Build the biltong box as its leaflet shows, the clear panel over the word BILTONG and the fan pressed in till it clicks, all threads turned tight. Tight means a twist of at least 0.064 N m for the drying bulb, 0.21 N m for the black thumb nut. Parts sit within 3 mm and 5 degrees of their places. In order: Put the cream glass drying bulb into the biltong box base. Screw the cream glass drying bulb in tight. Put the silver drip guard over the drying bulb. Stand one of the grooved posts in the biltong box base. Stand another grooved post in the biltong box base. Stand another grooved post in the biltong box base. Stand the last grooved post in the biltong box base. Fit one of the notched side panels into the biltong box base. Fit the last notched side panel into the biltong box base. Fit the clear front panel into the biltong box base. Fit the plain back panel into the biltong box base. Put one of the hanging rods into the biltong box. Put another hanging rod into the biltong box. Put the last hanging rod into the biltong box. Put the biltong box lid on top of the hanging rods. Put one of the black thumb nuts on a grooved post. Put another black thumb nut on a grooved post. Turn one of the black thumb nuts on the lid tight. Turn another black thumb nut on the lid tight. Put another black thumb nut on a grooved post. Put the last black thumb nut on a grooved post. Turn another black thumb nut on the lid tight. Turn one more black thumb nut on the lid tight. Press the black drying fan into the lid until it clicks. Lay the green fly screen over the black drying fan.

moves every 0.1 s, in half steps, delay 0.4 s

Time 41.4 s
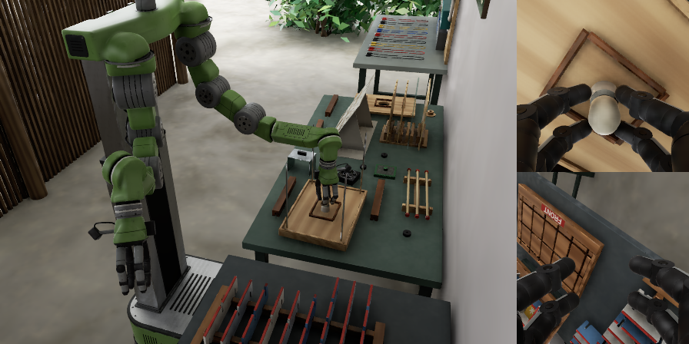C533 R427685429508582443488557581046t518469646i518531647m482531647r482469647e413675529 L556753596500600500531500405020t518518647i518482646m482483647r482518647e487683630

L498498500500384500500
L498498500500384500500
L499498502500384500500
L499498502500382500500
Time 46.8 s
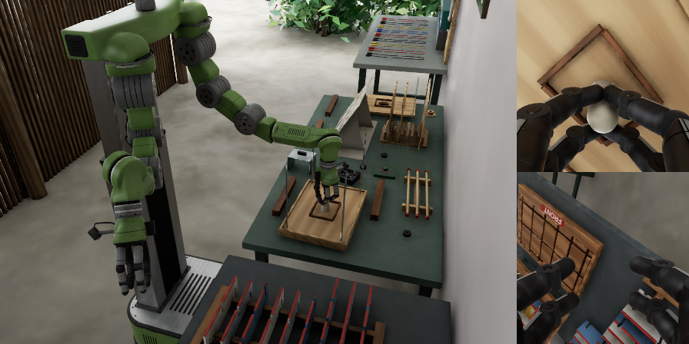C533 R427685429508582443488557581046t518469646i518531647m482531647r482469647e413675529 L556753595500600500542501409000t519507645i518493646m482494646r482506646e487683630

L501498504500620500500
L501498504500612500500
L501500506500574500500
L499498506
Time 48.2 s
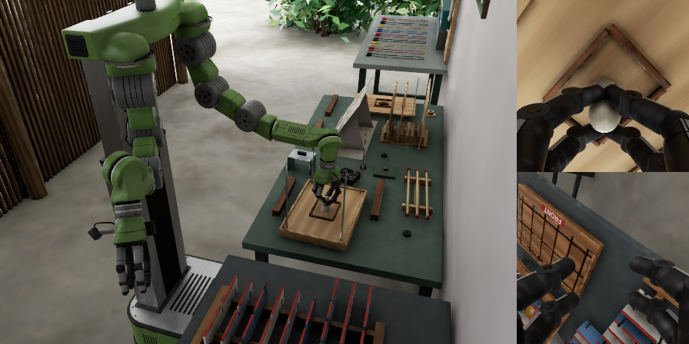C533 R427685429508582443488557581046t518469646i518531647m482531647r482469647e413675529 L556753596500600500405500468000t519508645i518493645m482495645r482508646e488680630

L498500500500494500500t500502500i500497500m500496500r500503500
L498500500500458500500t500507500i500492500m500491500r500508500
L500498502500416500500t500508500i500491500m500491500r500509500
L500498502500394500500
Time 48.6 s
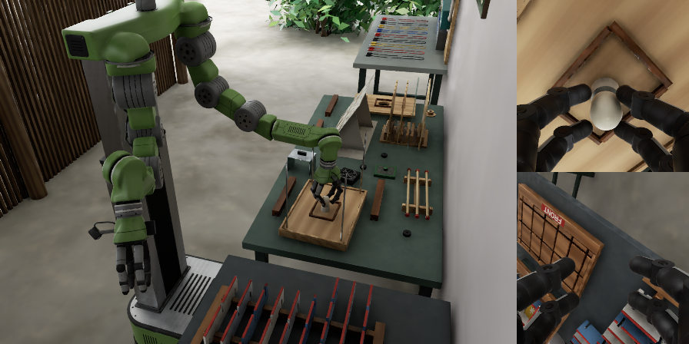C533 R427685429508582443488557581046t518469646i518531647m482531647r482469647e413675529 L556753596500600500405500468022t518519647i518481646m482483646r482519647e488680630

L499498502500390498500
L497500503500388498500r500501500
L499500502500388500500
L499498502500390500500
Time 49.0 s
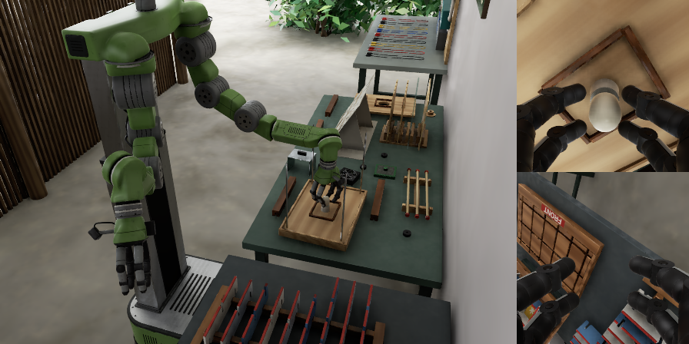C533 R427685429508582443488557581046t518469646i518531647m482531647r482469647e413675529 L556754596500600500419500442034t518525647i518476647m482476647r482524647e488681630

L499498502500390500500
L499498502500390500500
L500498502500388500500
L499498502500388498500
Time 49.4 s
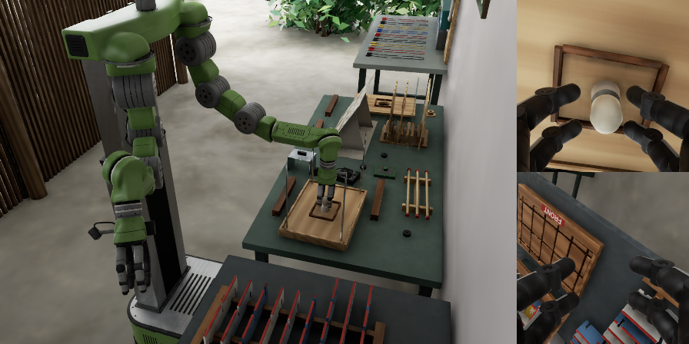C533 R427685429508582443488557581046t518469646i518531647m482531647r482469647e413675529 L556754596500600500484500401039t518528647i518472647m482473646r482528647e487683630

L499500502500388498500
L499500502500390500500
L500498500500398500500
L498498492500434500500
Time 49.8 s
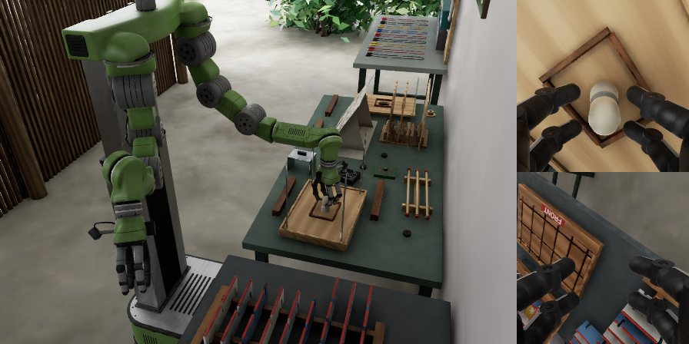C533 R427685429508582443488557581046t518469646i518531647m482531647r482469647e413675529 L556753596500600500558500419039t518528647i518472647m482473646r482528647e487684630

L496498484500472500500
L497496480
L498496482
hold
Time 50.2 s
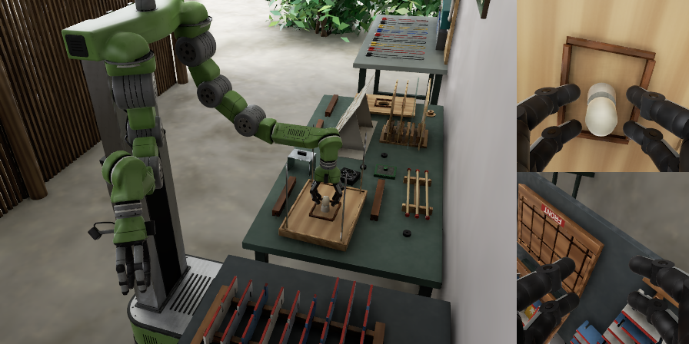C533 R427685429508582443488557581046t518469646i518531647m482531647r482469647e413675529 L556753596500600500599500483039t518528647i518472647m482473646r482528647e487685630

L498500499
hold
hold
L498498499
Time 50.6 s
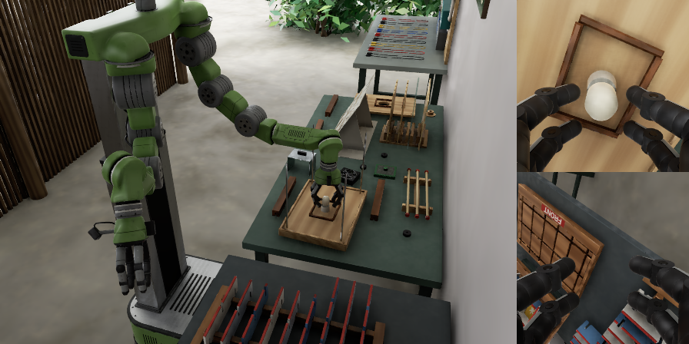C533 R427685429508582443488557581046t518469646i518531647m482531647r482469647e413675529 L556753592500600501600500495039t518528647i518472647m482473646r482528647e488684628

L497498497t500497500i500503500m500503500r500497500
Lt500495500i500505500m500505500r500495500
Lr500495500
Lt500495500i500505500m500505500r500495500
Lt500495500i500505500m500505500r500495500
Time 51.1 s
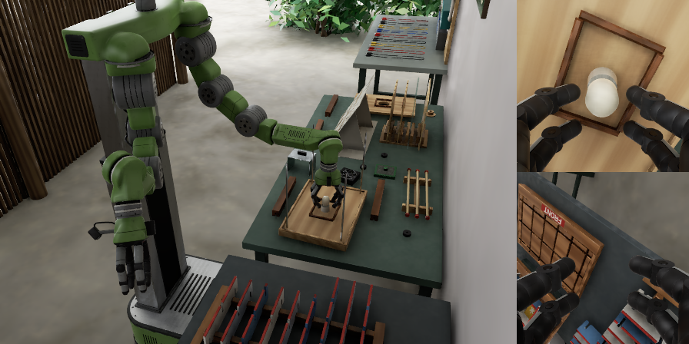C533 R427685429508582443488557581046t518469646i518531647m482531647r482469647e413675529 L556753592500600500600500495039t518528647i518472647m482473646r482528647e488684628

Lt500495500i500505500m500505500r500495500
Lt500495500i500505500m500505500r500495500
Lt501500500i500500499m500505500r500494500
Lm500505500r500494500
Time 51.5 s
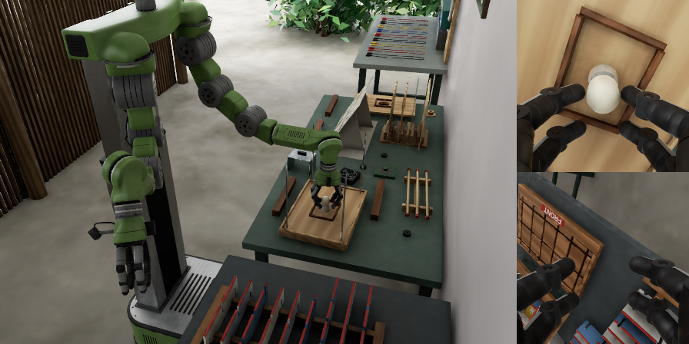C533 R427685429508582443488557581046t518469646i518531647m482531647r482469647e413675529 L556753591500600500600500495031t518523647i518477647m482477646r482523647e488684628

Lt500501499i500500499m500505500r500494500
Lm500505500r500494500
L499498502i500499500m500505500r500494500
Lm500505500r500494500
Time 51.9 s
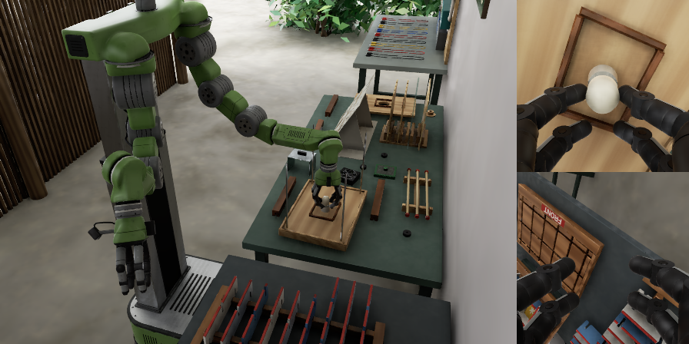C533 R427685429508582443488557581046t518469646i518531647m482531647r482469647e413675529 L556753591500600500600500495025t518520647i518479647m482482646r482518647e488684628

Lm500505500r500494499
Lm500505500
Lt500498499i500503499m500503498r500496498
Lt500491497i500513496m500512494r500488494
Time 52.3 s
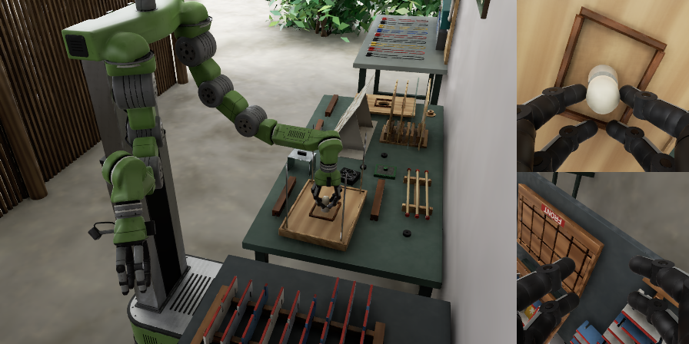C533 R427685429508582443488557581046t518469646i518531647m482531647r482469647e413675529 L556753591500600500600500495027t518521646i518478646m482489647r482510647e488684628

Lt500485495i500521493m500519489r500480489
L499498502500506500500t500484494i500522491m500522488r500478487
L493498504500536500500i500521492
L489498505500570500500r500479488
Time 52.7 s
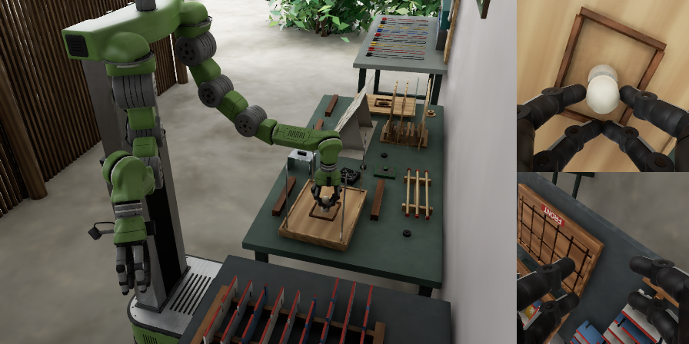C533 R427685429508582443488557581046t518469646i518531647m482531647r482469647e413675529 L556753591500600500600500495027t518521646i518478646m482493647r482506647e488684628

L485498508500588500500
L486498510500590500500
L488498511498592500500
L489498513500592500500
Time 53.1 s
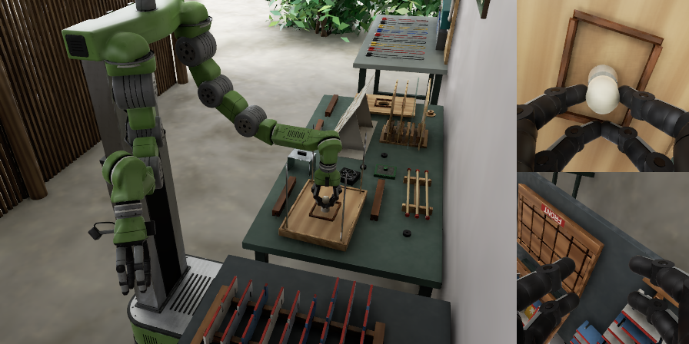C533 R427685429508582443488557581046t518469646i518531647m482531647r482469647e413675529 L555753591500600500598500478022t518518646i518481646m482494645r482504645e488684628

L491498515500590500500
L493498514500590500500
L496498516500592500500
L498498517500588500500
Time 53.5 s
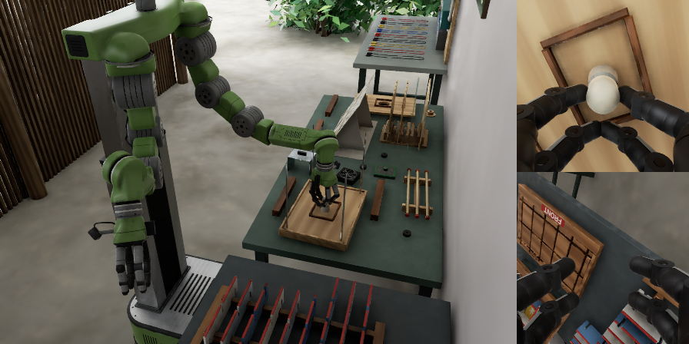C533 R427685429508582443488557581046t518469646i518531647m482531647r482469647e413675529 L553753592500600500565500424022t518519646i518481646m482494645r482504645e485685629

L499498515500570500500
L500498510500548500500
L500498508500536500500
L500498508500532500500
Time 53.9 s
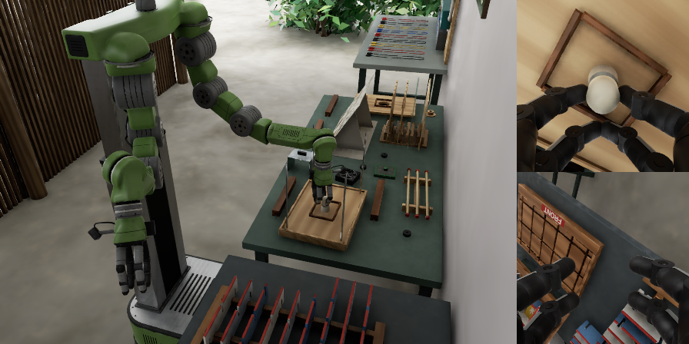C533 R427685429508582443488557581046t518469646i518531647m482531647r482469647e413675529 L551753595500600500506500400022t518519646i518481646m482494645r482504645e483685631

L498498507500520500500
L495498505500508500500
hold
hold
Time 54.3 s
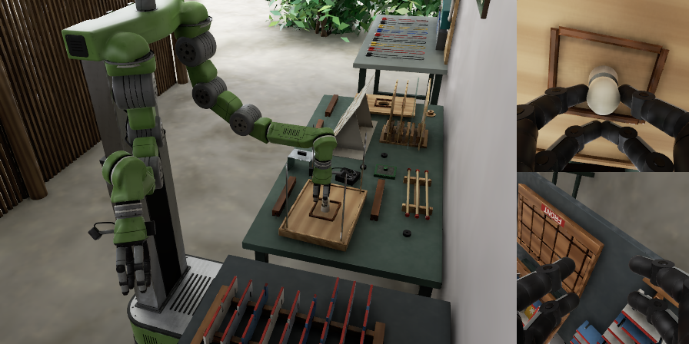C533 R427685429508582443488557581046t518469646i518531647m482531647r482469647e413675529 L552753596500600500472500404022t519519646i518481646m482494645r482504645e483685632

Lt499488496i500515494m500516492r500484492
Lt500496499i500505499m500506498r500494498
Lt500501500i500499500m500499500r500501500
Lt500501500m500499500r500501500
Lt500501499i500498499m500498499r500502499
Lt500501499i500498499m500498499r500502499
Lt499505500i500494500m500493500r500507500
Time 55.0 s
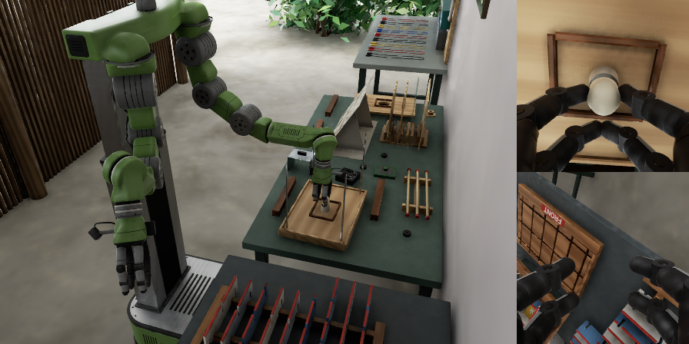C533 R427685429508582443488557581046t518469646i518531647m482531647r482469647e413675529 L552753597500600500466500406022t519519646i518481646m482494646r482505646e483685632

Lt499512500i500489501m500482501r500518501
Lt499510500i500491501m500482501r500520501
Lt499505500i500495501
Lt500498500i500500501
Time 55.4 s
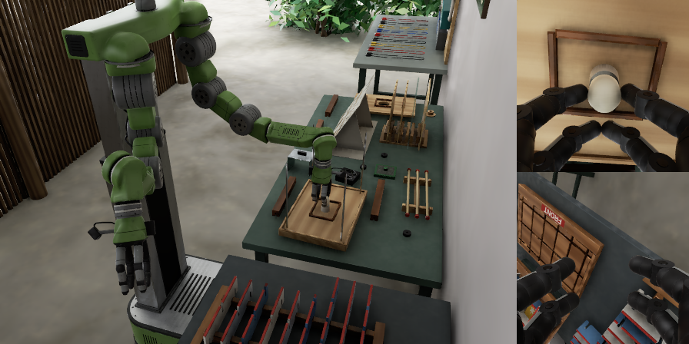C533 R427685429508582443488557581046t518469646i518531647m482531647r482469647e413675529 L552753597500600500466500406027t520522646i518479645m482491645r482507645e483685632

Lt500496500m500497500
Li500502500
Lr500501500
hold
